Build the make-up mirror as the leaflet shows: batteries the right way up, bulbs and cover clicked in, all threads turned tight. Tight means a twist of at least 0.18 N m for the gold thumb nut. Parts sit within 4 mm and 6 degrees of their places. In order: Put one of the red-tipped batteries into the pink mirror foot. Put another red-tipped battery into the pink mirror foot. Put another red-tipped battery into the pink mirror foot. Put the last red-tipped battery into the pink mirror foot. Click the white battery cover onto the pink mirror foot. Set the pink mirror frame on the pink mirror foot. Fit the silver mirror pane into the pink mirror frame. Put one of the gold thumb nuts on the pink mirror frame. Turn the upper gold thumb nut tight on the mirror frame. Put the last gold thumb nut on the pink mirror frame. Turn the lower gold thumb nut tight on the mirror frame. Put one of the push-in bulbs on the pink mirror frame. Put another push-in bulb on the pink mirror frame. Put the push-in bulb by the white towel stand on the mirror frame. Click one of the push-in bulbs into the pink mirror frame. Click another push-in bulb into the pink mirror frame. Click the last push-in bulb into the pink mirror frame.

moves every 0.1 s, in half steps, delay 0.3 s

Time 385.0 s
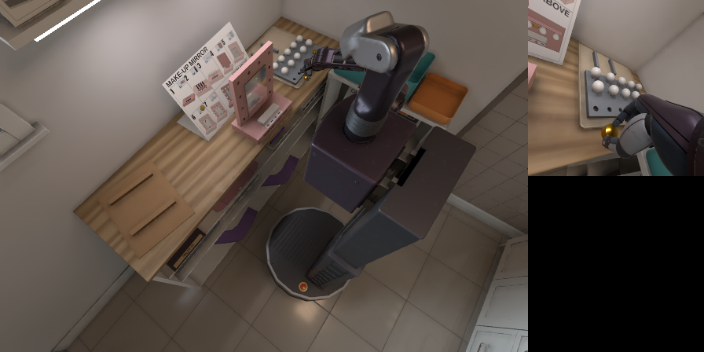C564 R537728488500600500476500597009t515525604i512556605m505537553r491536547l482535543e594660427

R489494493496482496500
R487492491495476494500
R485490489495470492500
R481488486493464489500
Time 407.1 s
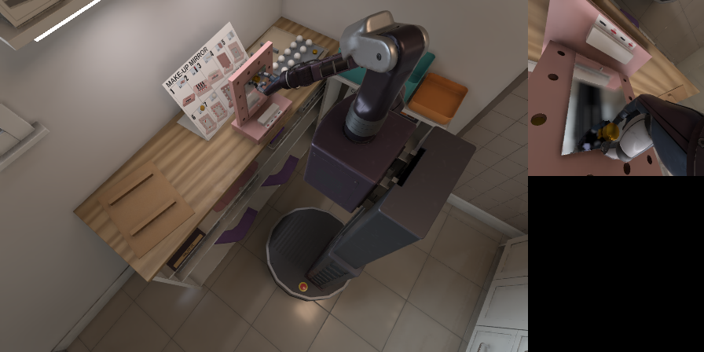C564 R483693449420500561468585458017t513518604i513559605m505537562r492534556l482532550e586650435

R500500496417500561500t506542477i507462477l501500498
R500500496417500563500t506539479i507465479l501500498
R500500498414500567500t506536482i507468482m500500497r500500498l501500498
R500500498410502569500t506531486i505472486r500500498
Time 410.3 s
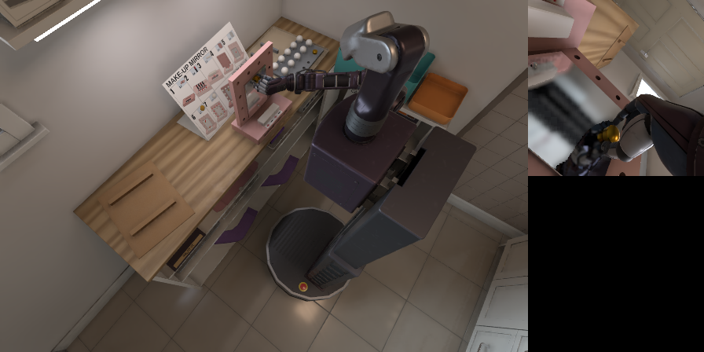C564 R483693449420500561441525423018t513518604i513561605m505536562r492534556l482533550e592663427

R502502498550500458500
R500502498517500483500t500504500
R498502498468500523500t500504499i500496499
R498498498431500553500t501518495i502483495m500500498r500500498l500501499
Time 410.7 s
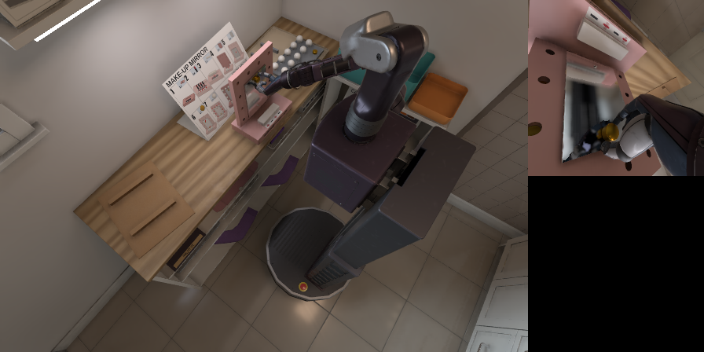C564 R483693449420500561465582455015t513520604i513559605m505536562r492534556l482532550e586650435

R498500496417500563500t504531487i505471487m500500497l501500498
R498500496417500561500t506535483i506468483r500500497l501500498
R500502496417500563500t505534484i505470485m500500497l501500498
R500502498412500567500t506530487i505474488r500500498l501500498
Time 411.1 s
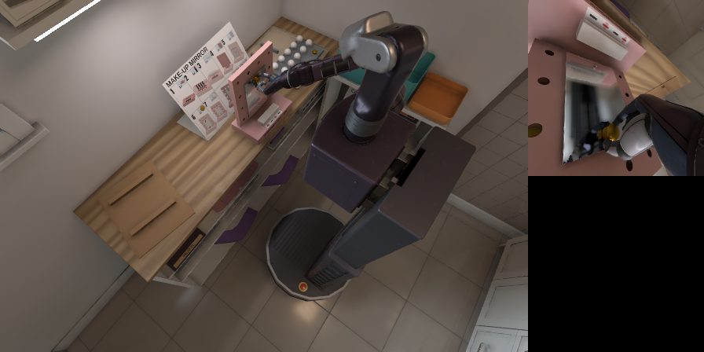C564 R483693449421500561451558435010t512523604i513555604m505536561r492534555l482533549e591657430

R502502498408500571500t507525491i503479492m500500497r500500498l500500498
R500500498408502571500t509519494i502485495r499500498l500500498
R500500498408502571500t508513496i500490497m500500497r499500498l500500498
R500502498408502573500t508510498i497493498r500500498
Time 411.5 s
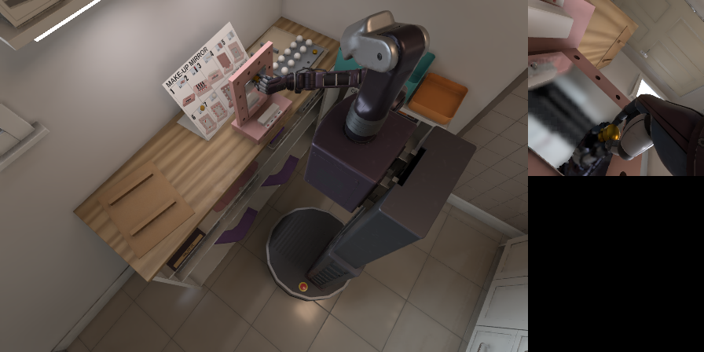C564 R483693449420501560441483421009t508523604i514554604m505536557r492533552l483533547e590676419

R500502498410502571500t506508499i498496499m500501498r500501498l500501499e455564438
R500502496406502571500t505507498i500496499
R500502496408502569500t504507498i500497499m500501500
R500502496408502569500m500500501r500501500l500501500
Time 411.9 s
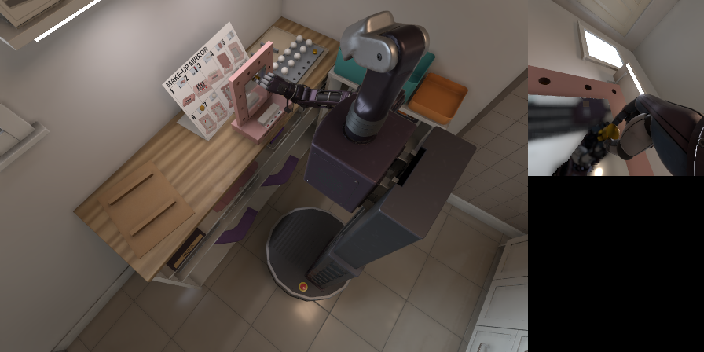C564 R483693449420500560468416457011t512522604i513555605m505536554r492533549l482533544e582691406

R498502496408502571500t503510498i501493499e456540422
R500502496410502569500t502511498i501491498
R500502496431502553500t501504499i501496499
R500500496461502529500t500498500i500500499m500500499r500499500l500499500
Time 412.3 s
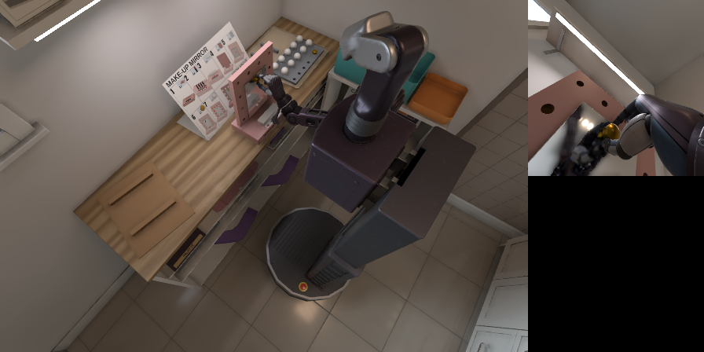C564 R483693449420501560515404522012t513522604i512556605m505537554r492535549l482534544e573700391

R500500498483502513500t501496500i500502500
Ri500502500
Rt500498500i500501500
hold
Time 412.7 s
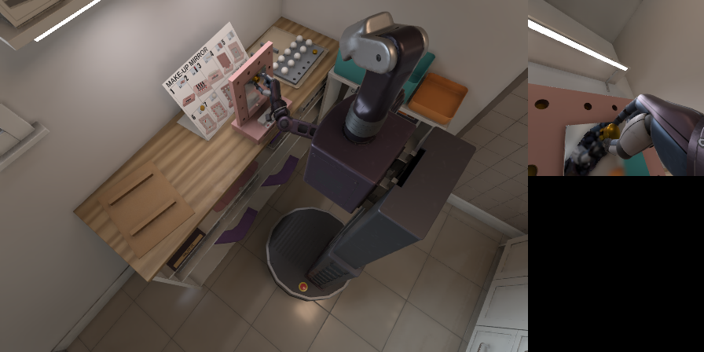C564 R483693449420500560542429556013t513522604i513558605m505537554r492534549l482534544e568704382

Rt500499500m500500501
Rl500500501
R500500500515500489500
R500500500547500464500
R500500502577500442500
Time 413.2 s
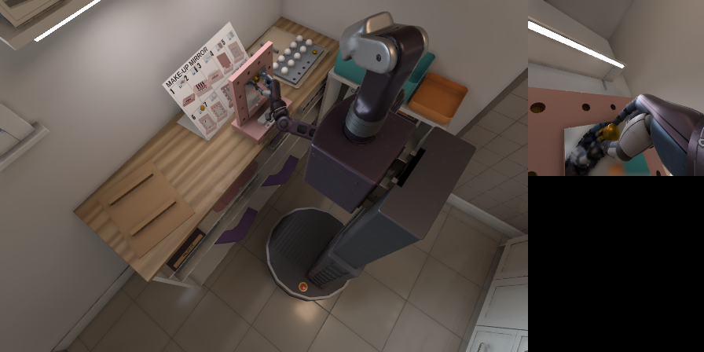C564 R483693449420500561543430557017t513519604i513559605m505537554r492534549l482534544e567704382

R500502502590498431500m500500504r500500503l501500501
R498500500592498429500i500501500m500500505l500500503e547454584
R498498498590498431500t499499500m500500505r500499503
R498498498590498431500m500499503r500500502l500500502
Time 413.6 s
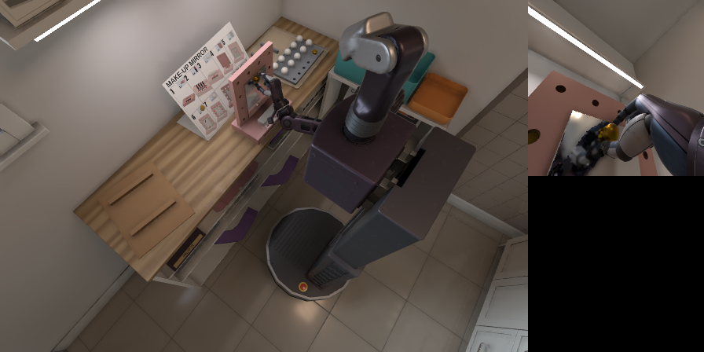C564 R483693450421500561512402516017t513519604i513559605m505537555r492534550l482534545e574699394

R498500498590498431500m500500502r500500502
R498500498592498431500
R498498498592498431500r500500501l500500501
R498498498592500429500
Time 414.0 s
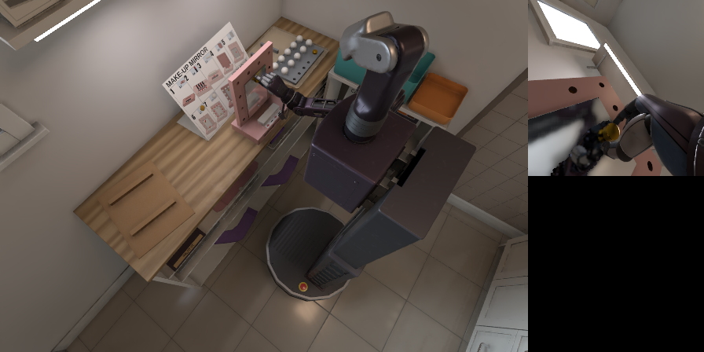C564 R483694449420501561464419453018t513518604i513561605m505536560r492533553l482533548e584688409

R500498498590500429500i500501500m500500502r500500502l501499502
R498498496588498431500t501505500i501496500m500500501r500500501l501499501
R498498498584498435500t501511498i501490498m500500498r500501499l500500499
R498498500579498440500t502516496i502485496r500500497l500500498
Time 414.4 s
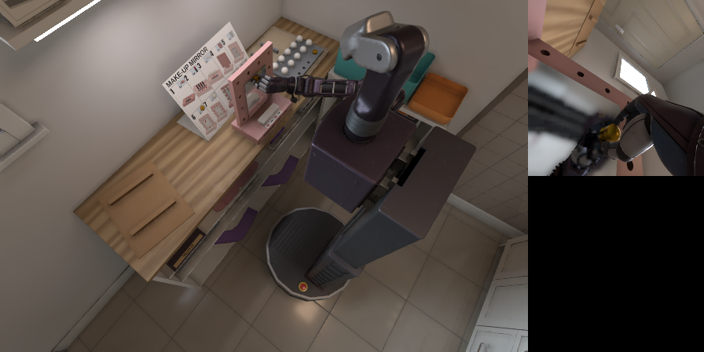C564 R483694449421500561439491421018t512518604i513561605m505536561r492533554l482533549e592673420

R498498500577500442500t499497500i499504501m500500501r500500501l500500501e476410552
R500498498577500442500t497498500i499503501
R502502496558498451500t499516495i502484495m500500501r500500501l500501500
R502502496532500473500t503534486i506468485m500500498r500500498l500500498
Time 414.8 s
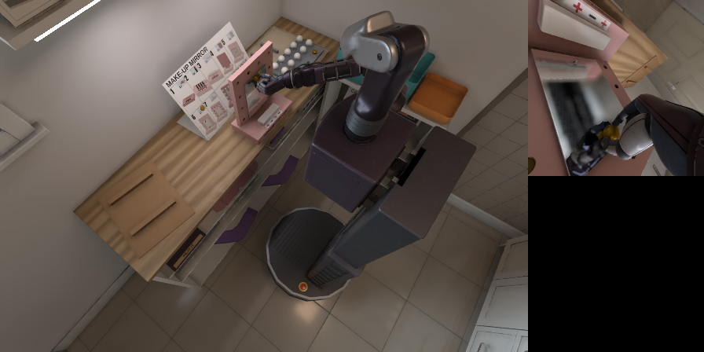C564 R483693450421499561451561438012t515522604i513557604m505536560r492533553l482533549e590654432

R500502498489500507500t505540479i507462478m500500497l501500498
R498500498444500542500t504535482i506467482m500500497r500500497l501500498
R498500498421500558500t505532485i506470485m500500497l501500498
R498500496419500558500t506529488i504474488r500500498l500500498
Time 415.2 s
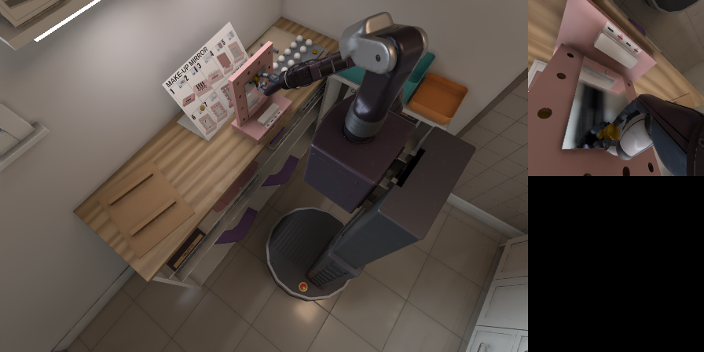C564 R483693449420500560465582454009t512523604i513555604m505536560r492533553l482533548e587649435

R500500496421500558500t506523491i503479492m500500497r500500498l500500498
R500500498416500565500t505518494i502485495r500500498l500500498e505596440
R500502498410502569500t504513496i499490497m500500498r500500498
R500502500408502571500t506511497m500501498r499501498l500501498
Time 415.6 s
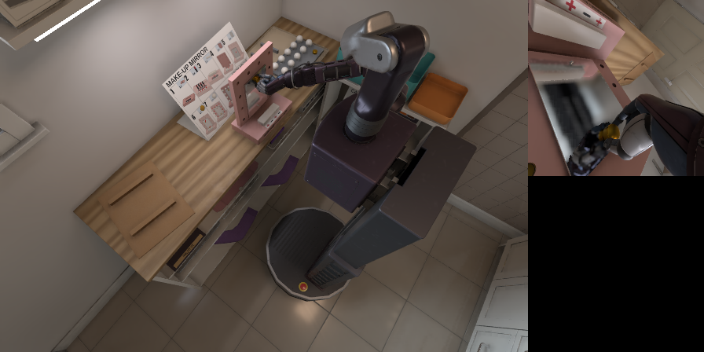C564 R483693449420501560441516421010t511523604i518555605m505536556r492533550l482533545e592664426

R500500500408502571500i499491497
R500500498408502571500t503513497i501489497
R500500498410502571500t502514496m500501499r500501499l500501499
R500500500410502571500t502518494i503485495
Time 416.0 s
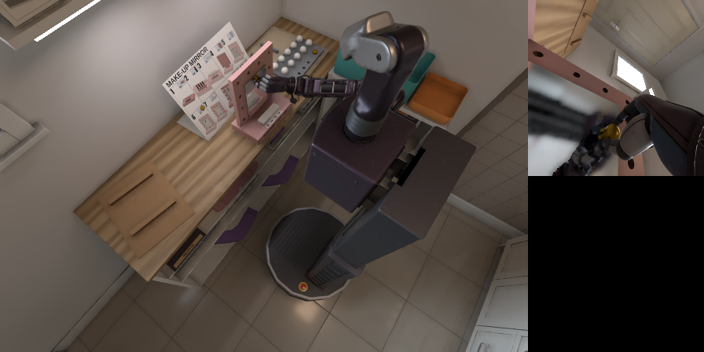C564 R483693449420501560449446433011t514523604i513556605m505537554r492534548l482534543e588682415

R500500500408502571500t502518494i503484495r500501499
R502502498406502571500t502519493i502483494r500501499
R502502496408502569500t503522492i502480492e458542426
R502500498410504569500i503480493r500501500
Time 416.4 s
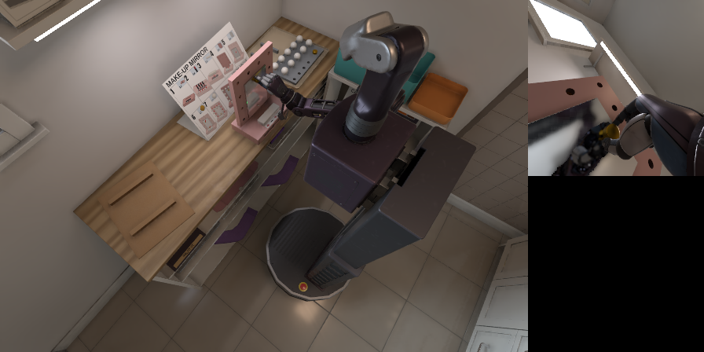C564 R483693450420501560490401488011t513523604i514556605m505538553r492535547l482535543e578695401

R502502500417502563500t502514496i502487496
R502502498444502542500t500503499i500497499
R502502498483502513500t500499500i499502500r500499500
R502502500534502475500t500497500i500502500
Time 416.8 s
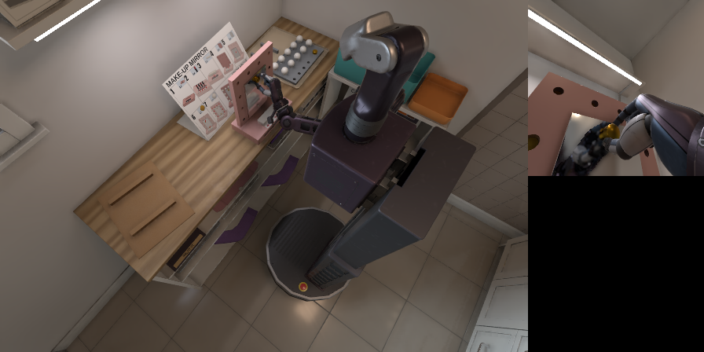C564 R483693449420500560536420548011t513523604i513556604m505538553r492536547l482535543e569703385

R500500502573500446500
R500500500590500433500e543464584
R500500498592500429500
R498498498592498429500t500499500
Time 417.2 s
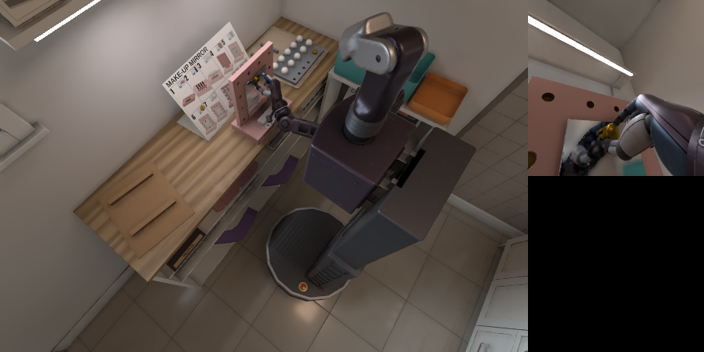C564 R483693449420500561525409534015t513521604i512558605m505538553r492535547l482535543e571701389

R498498498590498431500
R498498498590498431500
R498500498592498431500
R500500498592498431500
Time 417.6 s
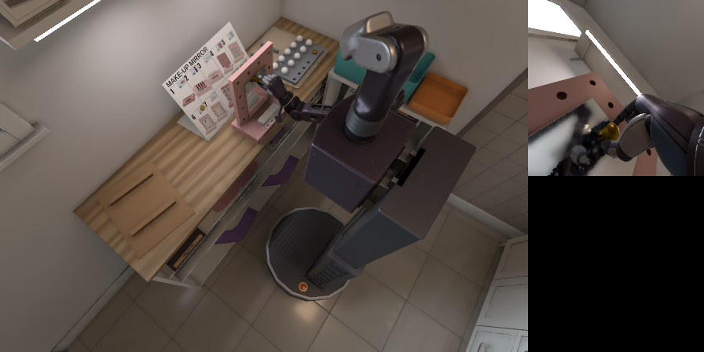C564 R483693449421501561476408469016t513520604i512559605m505538553r492535547l482535543e581692405

R500500498592498429500
R498498498590498429500
R498498498588498431500
R498498498583500437500m500499502r500500501l500500501
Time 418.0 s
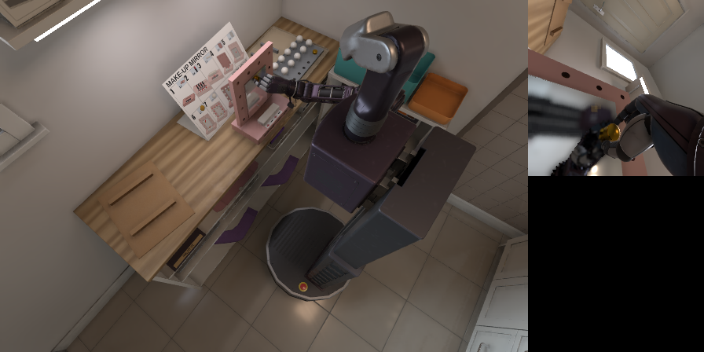C564 R483694449420500561443468425016t513520604i512559605m505538553r492535547l482535543e590678417

R498498498577500442500
R498496500575500444500r500500501e477406554
R502498502575500442500e470426542
R504504498562500449500t499504501i500498501m500499508r500499508l501498507
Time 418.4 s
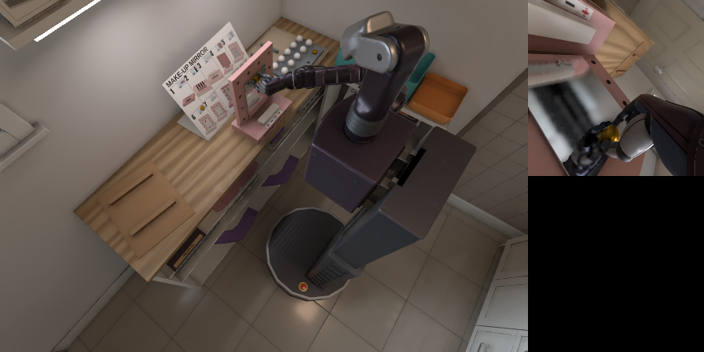C564 R483694449420500560446544429017t513519604i512558604m505537554r492535548l482535543e591660429

R502502496539500467500i500502501
R498500496502500494500t500503500i501497500
R496500498457500531500t501515496i502484496m500501500r500500499l500500499
R496500498427500556500t502523492i503476492m500500497
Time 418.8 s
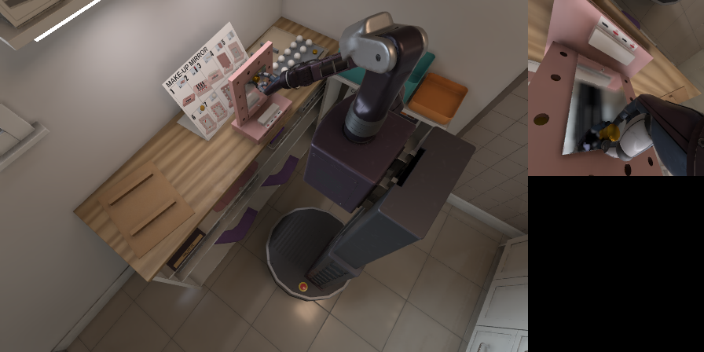C564 R484693450421500561468585458014t512521605i512559605m506536560r492534554l482533549e586650435

R498500496423498558500i503480492
R500500496427498554500t503519494i503483495m500500497r500500498l501500498
R500500496423500558500t504515496i502487496m500500497r500500498e511600437
R500500498414502565500t505513497i501490497r500500498l500500498
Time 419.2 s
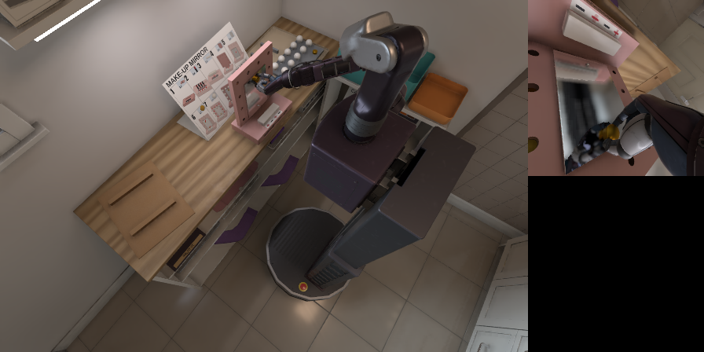C564 R483693449420501560447548430010t511523604i513555605m506536559r492534553l482533548e591657430

R502502498410502569500t504510498i501493498m500500497r500500498l500500498
R500500500410502571500t503507499i500495499r500500498
R500500500408502571500t502505499i500496499m500501498l500501499
R500500500408502571500t502504499i500497499m500501500r499501499e453568440
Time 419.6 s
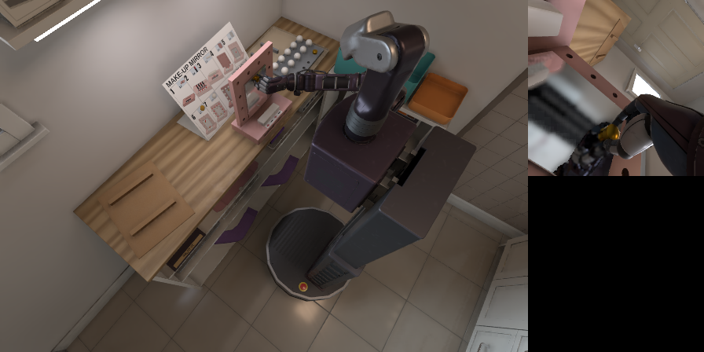C564 R483693449420501560441475423011t512522604i513556605m506536556r492534551l482533546e591678417

R500502498410502569500t502503499m500500502r499501500
R498500498410502569500m500500503r500501501l500500501
R498500498408502571500t502508498i501492498
R500500498408502571500t502514497i502487497m500500499r500501500
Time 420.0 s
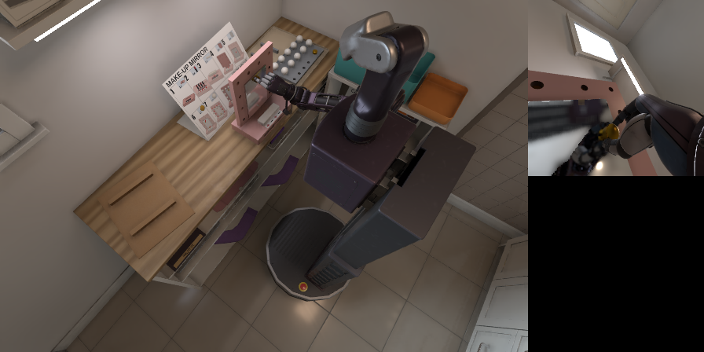C564 R483693449420501560472411464012t513522605i513557605m506537555r491534550l482534545e582692404

R500502498410502569500t502520494i502481494r500501498l500501499e454538422
R500500498412502567500i502482494m500500498l500500499
R500500498432502551500t501508498i501492498m500501500r500499500
R500500498461500529500t500499500i501501500m500500502r500500501l500499501e483508468
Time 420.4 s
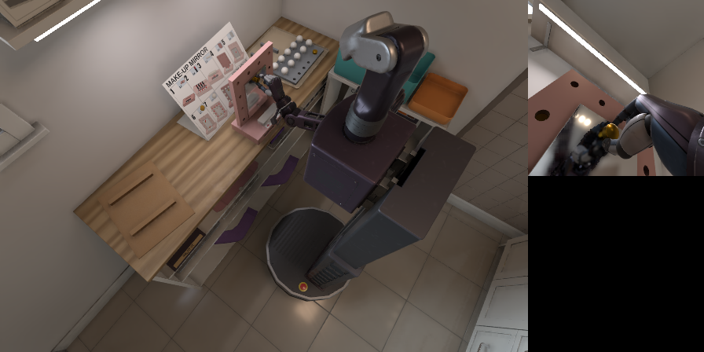C564 R483693449420500560521407529011t513523604i513556605m506537556r492535550l482534545e571702388

R500500500485500511500t501497500i501503500m500500502r500500501l500500501
Rt501497500i500503500r500500501
R498500498500502500500
Ri499500500
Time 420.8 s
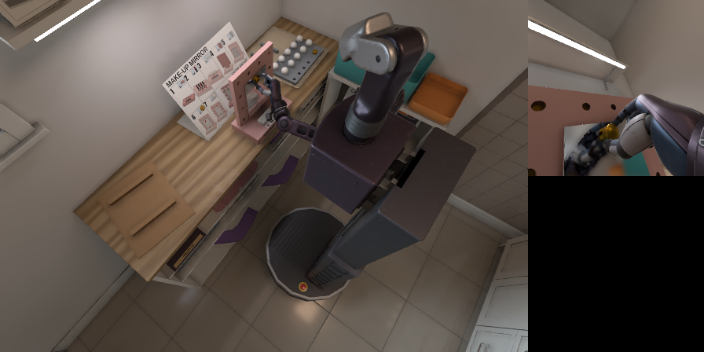C564 R484693449420500560543430557014t512521605i513558605m506537557r492535550l482534545e567704380

Rt500499500m500500501r500500501l500500501
R498498498526500480500i500501500m500499503r500500502l501499502
R496498498562500453500t500499500m500499504r500500503l501499503
R496498498585498437500t500499500i500501500r500500502
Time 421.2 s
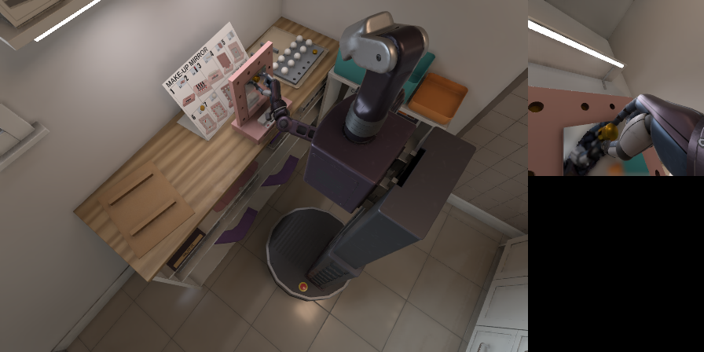C564 R483693449421500561543430557016t513519604i513559605m506537557r492535551l482534546e566704379

R498498498592498431500m500500502r500500502
R498500498592498429500l500500501e549454584
R498500498590498431500l500500501
R498498498592498431500r500499501
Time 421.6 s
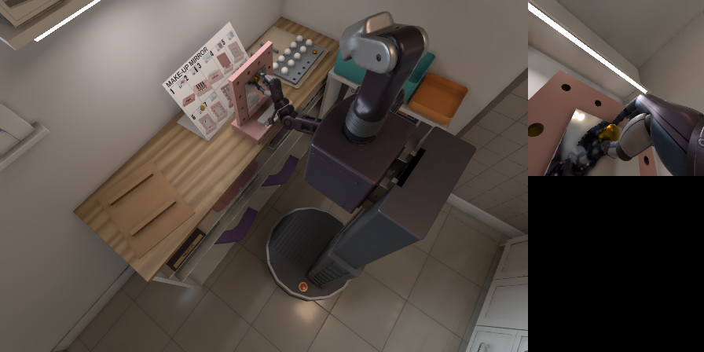C564 R483693449421500561507401510017t513518604i513560605m506536561r492535554l482533549e574699393

R498498498592500429500
R498498498592500429500
R498500498592498429500
R500500498592498429500
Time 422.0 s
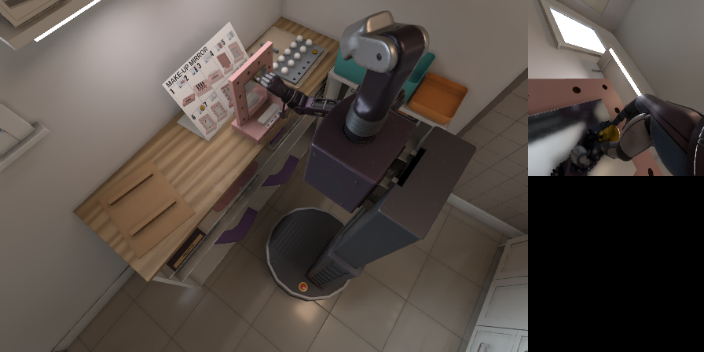C564 R483693449421500561460424448017t513518604i513560605m506536562r492534555l482533550e584689408

R498500498590498431500
R498498498583498437500
R498498498577500442500
R498498498571500446500
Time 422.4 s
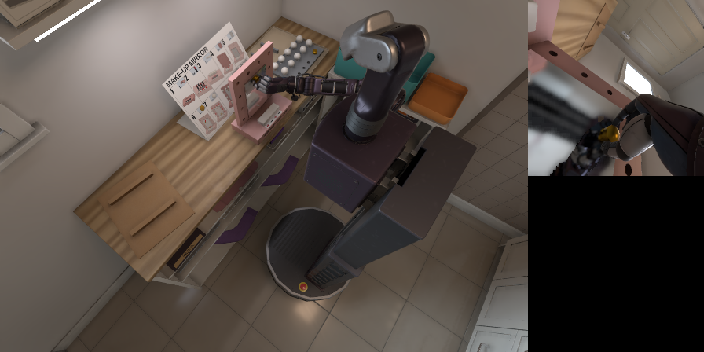C564 R483694449420500560440498420018t513518604i513560605m506536562r492534555l482533550e592673420

R500496500569500447500e476408552
R502498502569500445500
R502504498556500452500t500505500i500496500
R500502498535500471500
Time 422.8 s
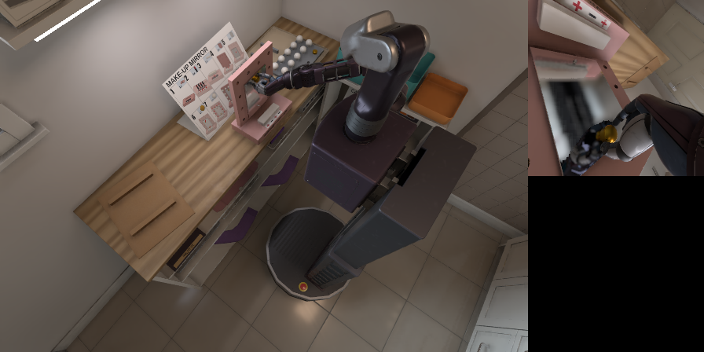C564 R483693449421498561451561438018t513518605i513560605m506536562r492534555l482533550e589654432

R498502496500500498500t500501500i500500501
R498500498464500527500t501512497i502489497
R498500498438500547500t502525491i503477491m500500498r500500498l500500498
R498500496432500551500t503530488i504473488m500500497
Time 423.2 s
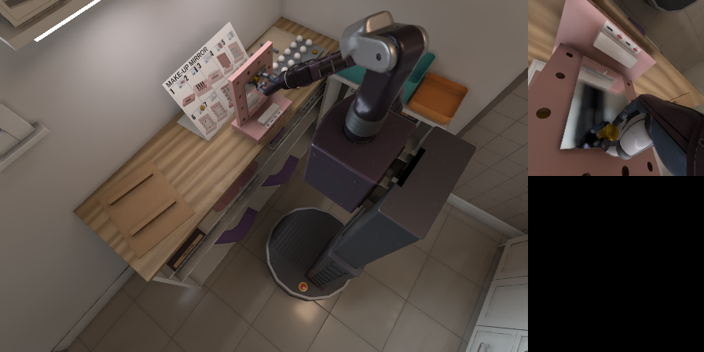C564 R483693449420500560467584456014t513521605i513558605m506536562r492534555l482533550e586648435

R498500496432498551500t505527489i504477490r500500497l501500498
R500502498429500552500t507525491i504479492m500500497l501501498
R500504498419500560500t509521493i500483493r500500498
R500506500412500567500t512520494m500500497r500500498l500500498
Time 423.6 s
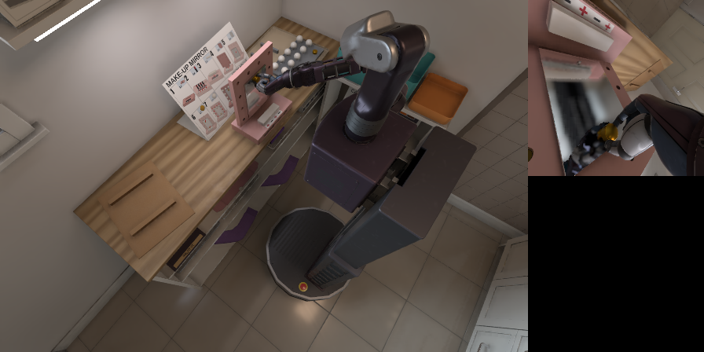C564 R483693449420500560445540427008t508524603i516553604m506536559r492534553l482533548e591660429

R500504500410502569500t515518495i497486495r500500498l500500498e473588438
R500502498410502569500t516515496i498489496m500500497r500500498
R500502498408502569500t515511498i498493498r500500498l500500498
R498506498408502571500t512507499i498497499m500501498l500501498
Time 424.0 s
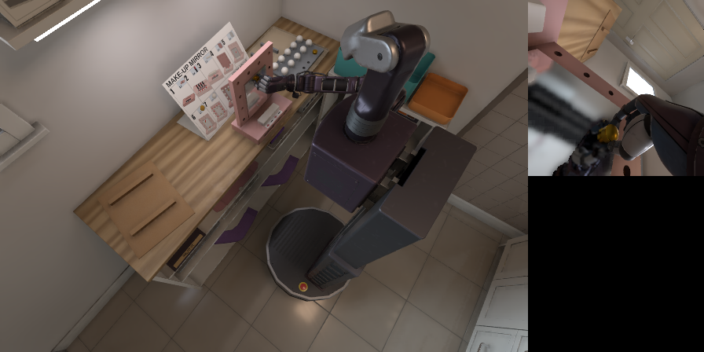C564 R483693449420501560444465425008t504524603i516553604m506536556r492534550l482533545e589679416

R496510496408502569500t510503500i499499500r499501499l500501499
R495508494408500569500t509501500i499500500m500501501l500501500
R495504494408500571500t508501501i500499500m500500502r500501501l500500502
R497500494408502571500t505503500m500500503r500501502e452542422
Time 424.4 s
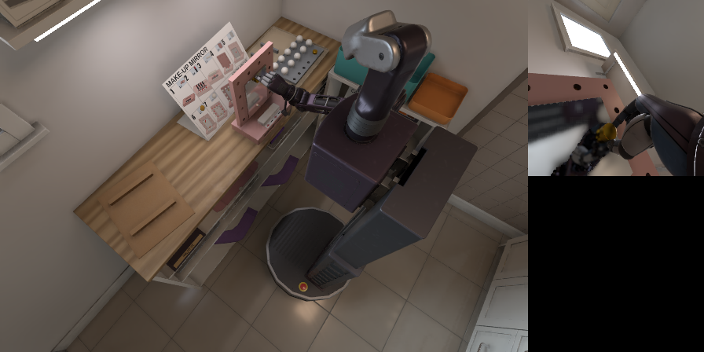C564 R484693450420500560478407471009t507525603i513555605m506537553r492534548l482534543e580693402

R500500496408502571500t503505499i501495499r500500502l500499502
R502502500417502563500t501504499i501496499m500500501
R502502500444502542500t499500500i500499500m500500499r500500499l500500499e472514450
R500502500472502520500t499498500i499502500
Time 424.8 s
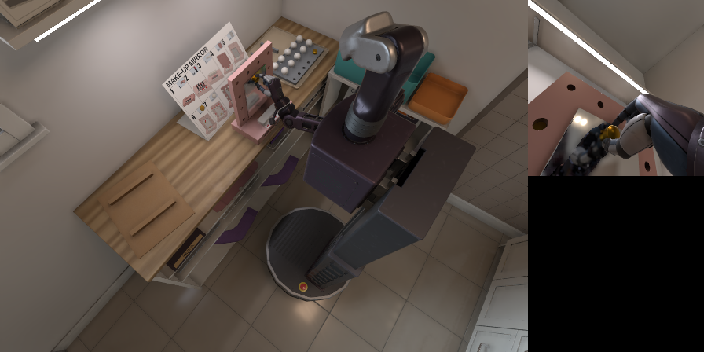C564 R483693449420500560527411536012t513522605i513557605m506537556r492535550l482534545e570702386

R500502500t499496500i499504500
R498500498498500502500t500496500
hold
Rm500500503r500500502l501499503
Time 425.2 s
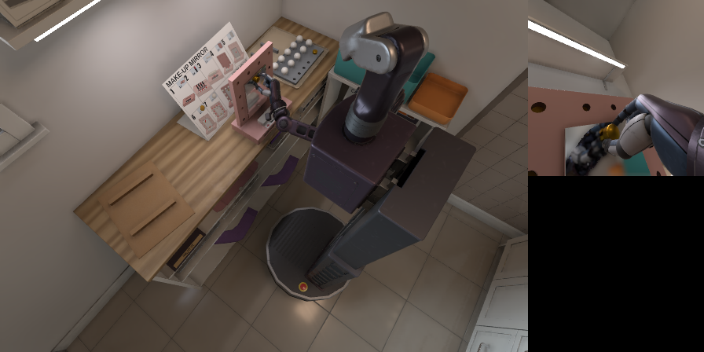C564 R483693449420501560543430557015t513521604i512559605m506537555r492535549l482534544e566704379

R498498498504498496500t500499500m500500505
R500500500513494489500i501500500m499500505r500498503
R500500502524488480500m499500504r500498503l500500501
R500498502535480469500m500500502l500500501
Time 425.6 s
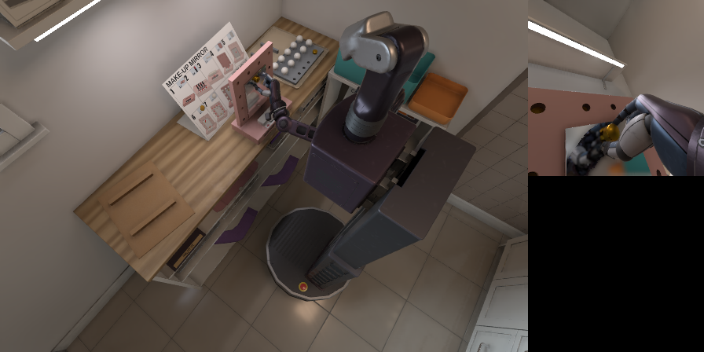C564 R483693449420500560542430557019t513518604i512561605m506537558r492535551l482533546e566704379

R500496502543474459500l500500501
R500496502548470454500r500501501l500500501
R500496504552468450500l500500501
R498496502552468450500r500501501l500500501
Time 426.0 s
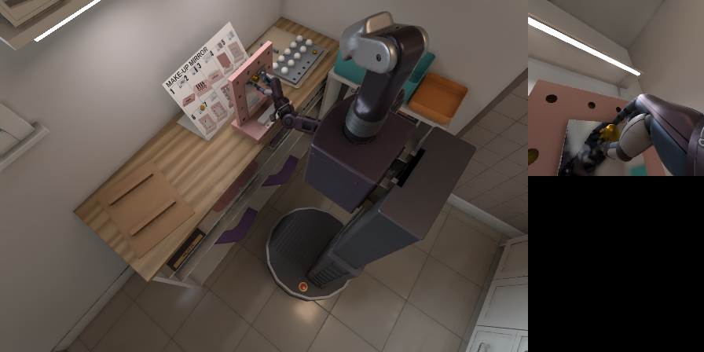C564 R483693449413505550519411542019t513517604i513561605m505537561r492533554l482533548e575700391

R498496502550468452500l500500501
R498494502552468452500
R496494500552468452500i499500500
R496494500552468450500
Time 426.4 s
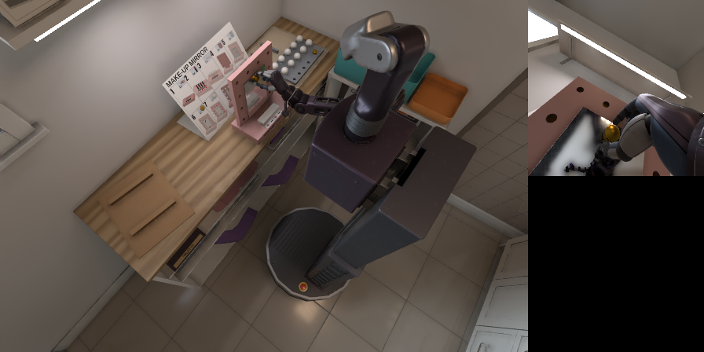C564 R483693449409522534479402506019t513517604i513561605m506537561r492534555l482533549e586686410

R496494500552468450500
R496496500552468450500
R494496500550470452500i501498500
R494496500546472456500i501498500
